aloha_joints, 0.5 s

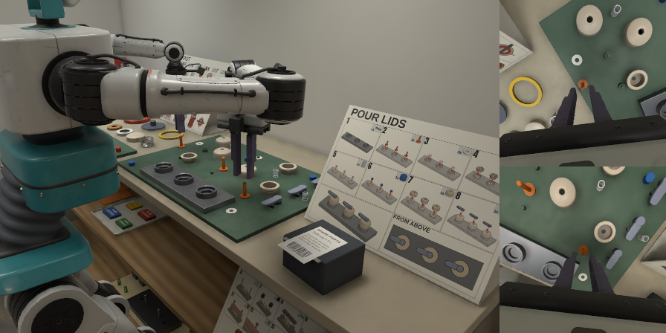R joints 86 37 -90 103 -94 88 -134, 448 -147 85, 0 0 -100, 34 -94 0, 28. L joints 92 46 -100 80 93 -82 13, 538 300 84, 0 0 -100, -35 -94 0, 28. Torso joints 311. Base. Camera -210 -927 528, 61 70 -39, 75 -66 -1
[1.614, 0.802, -1.741, 1.402, 1.625, -1.437, 0.234, 0.22, 1.495, 0.650, -1.575, 1.796, -1.636, 1.535, -2.337, 0.22, 0.311, 0.000, 0.000, 0.000]

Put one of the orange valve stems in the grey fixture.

[1.615, 0.804, -1.742, 1.404, 1.622, -1.434, 0.236, 0.22, 1.458, 0.647, -1.595, 1.781, -1.673, 1.499, -2.344, 0.22, 0.311, 0.000, 0.000, 0.000]
